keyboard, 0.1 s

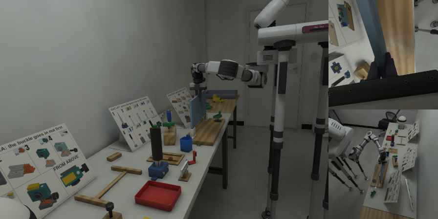R 226 284 1445, 1 100 3, 92 0 -40, 12. Base. Camera 517, -2 23 97, 100 7 0

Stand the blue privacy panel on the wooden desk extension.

> f1 s1 x12
